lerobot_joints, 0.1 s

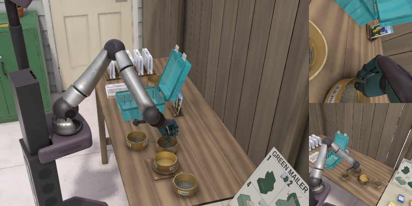R joints -1 48 -57 110 -85 -71 23, 479 -230 32, 25 -24 -94, 70 72 0, 0, tips 15 39 125, 21 53 125, 4 52 126, -13 50 121, -28 53 109. Torso joints 646. Base. Camera -308 -1398 1117, 44 72 -53, 86 -51 0
{"j1.pos": -1.1, "j2.pos": 48.4, "j3.pos": -57.3, "j4.pos": 109.8, "j5.pos": -84.6, "j6.pos": -71.2, "j7.pos": 22.9, "grip.pos": 0, "thumb_x.pos": 14.9, "thumb_y.pos": 38.5, "thumb_z.pos": 124.6, "index_x.pos": 21.3, "index_y.pos": 53.1, "index_z.pos": 125.3, "middle_x.pos": 4.0, "middle_y.pos": 52.2, "middle_z.pos": 125.7, "ring_x.pos": -12.7, "ring_y.pos": 50.1, "ring_z.pos": 121.4, "little_x.pos": -28.1, "little_y.pos": 52.6, "little_z.pos": 108.9, "t1.pos": 645.5, "forward.pos": 0.0, "left.pos": 0.0, "turn_left.pos": 0.0}

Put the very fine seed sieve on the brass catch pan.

{"j1.pos": -1.1, "j2.pos": 48.4, "j3.pos": -57.3, "j4.pos": 109.8, "j5.pos": -84.6, "j6.pos": -71.2, "j7.pos": 22.9, "grip.pos": 0, "thumb_x.pos": 17.9, "thumb_y.pos": 60.5, "thumb_z.pos": 114.6, "index_x.pos": 20.3, "index_y.pos": 39.1, "index_z.pos": 120.3, "middle_x.pos": 4.0, "middle_y.pos": 47.2, "middle_z.pos": 121.7, "ring_x.pos": -12.6, "ring_y.pos": 47.1, "ring_z.pos": 121.4, "little_x.pos": -27.1, "little_y.pos": 48.8, "little_z.pos": 108.9, "t1.pos": 645.5, "forward.pos": 0.0, "left.pos": 0.0, "turn_left.pos": 0.0}
